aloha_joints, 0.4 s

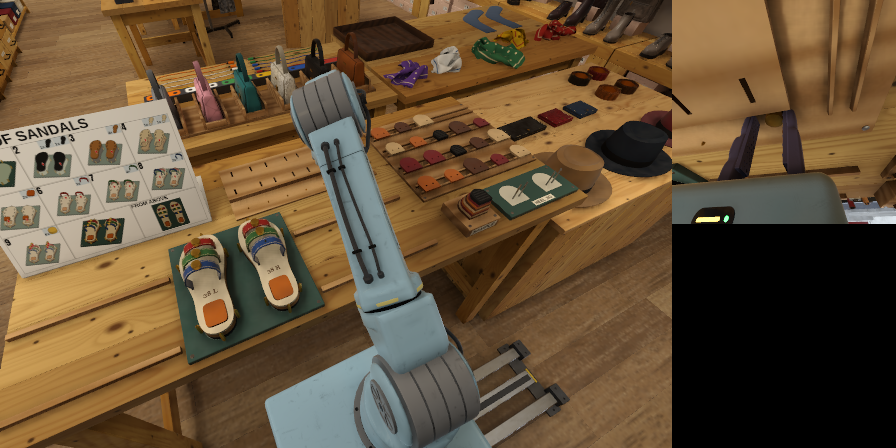R joints 2 55 -26 76 -136 -64 -16, 659 -171 7, 0 0 -100, 0 -100 0, 29. Torso joints 515. Base. Camera 9 151 626, 58 -28 -77, -43 -90 0
[0.033, 0.962, -0.455, 1.327, -2.377, -1.118, -0.284, 0.40, 0.515, 0.000, 0.000, 0.000]

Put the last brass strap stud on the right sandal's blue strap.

[0.034, 0.962, -0.455, 1.328, -2.377, -1.117, -0.284, 0.00, 0.515, 0.000, 0.000, 0.000]
